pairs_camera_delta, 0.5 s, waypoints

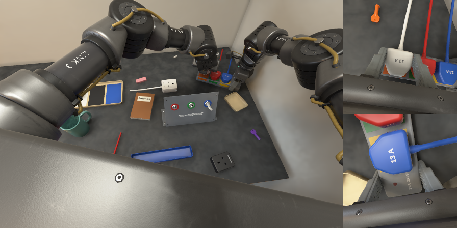R 311 -157 784, -11 45 89, 35 -82 45, 61. L 171 -235 759, 22 -16 96, 94 30 -17, 48. Base. Camera 629, 0 -48 -88

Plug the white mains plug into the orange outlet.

R: position x=+0 y=+5 z=+8 rotation rx=-0.4 ry=+0.0 rz=+0.0 grip=-14 | L: position x=+1 y=+5 z=+13 rotation rx=-0.5 ry=-0.1 rz=+0.0 grip=-12
